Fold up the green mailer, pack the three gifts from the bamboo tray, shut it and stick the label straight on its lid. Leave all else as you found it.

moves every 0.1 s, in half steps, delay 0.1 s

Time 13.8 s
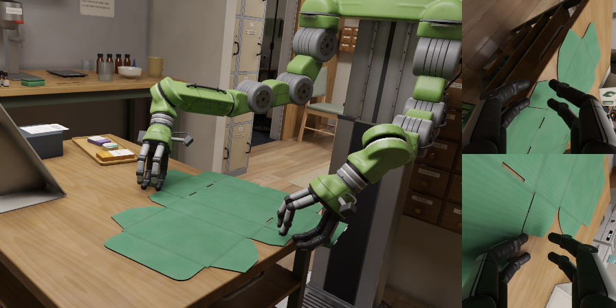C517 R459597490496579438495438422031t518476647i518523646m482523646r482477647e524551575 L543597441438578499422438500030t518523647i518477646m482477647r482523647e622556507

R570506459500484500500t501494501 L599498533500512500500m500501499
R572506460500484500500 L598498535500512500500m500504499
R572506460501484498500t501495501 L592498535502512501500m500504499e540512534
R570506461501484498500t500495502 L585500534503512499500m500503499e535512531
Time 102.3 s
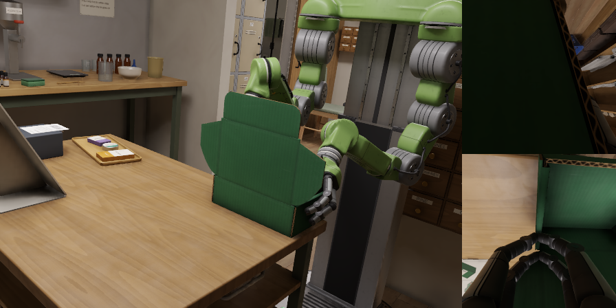C517 R506580493470586458581500442000t519493647i518505645m482506647r482493647e556559581 L548593456459555427580483442020t519518646i518482647m482482647r482518647e635586539

Rt500515493i500483493m500481490r500518491 Lt500498500i500503499m500503499r500497499
Rt500523488i500473485m500471482r500529483 Lt500492498i500512496m500512496r500488496
Rt500524486i500470482m500469480r500531480 Lt500498500i500502500m500503500r500498500
Lt500495498i500508497m500507498r500493498
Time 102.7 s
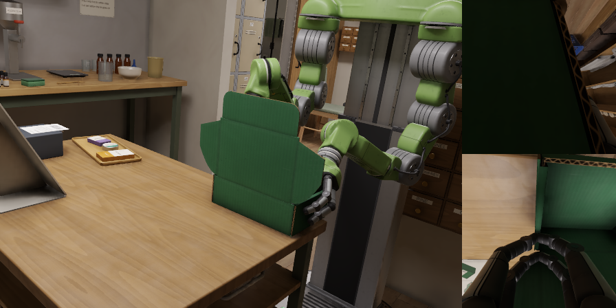C517 R506580493470586458581499442000t519494647i518504644m482504646r482494646e556559581 L548593456459555427580483442011t519513646i518486646m482488645r482512645e635586539

R498514506r500530481 Lt500492496i500516493m500512495r500486494
R498494506i500471483 Lt500486493i500524488m500521489r500478489
R499474504 Li500523488
R499456504500502500500i500470482 Lt500486493i500527485m500523487r500473485
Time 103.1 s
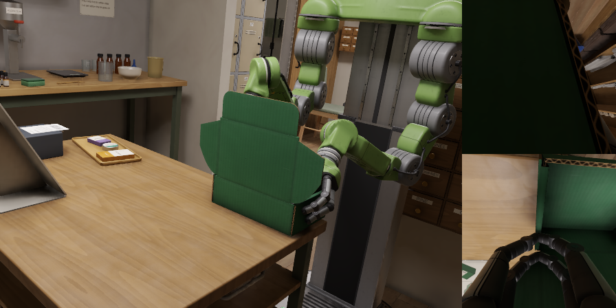C517 R506580493471587460581500442000t519495646i518505645m482504646r482494646e556559580 L548593456459555427580483442005t519509644i518488645m482491644r482512645e635586539

R488462523500514496500t500519489i500474485m500475484r500526484
R470486548502532490500t500510495i500486494m500487493r500514493 Li500526486
R455504564503544486500t500495499i500504500m500504499r500497499
R452508567502548486500t500496500i500504501m500504501r500497501
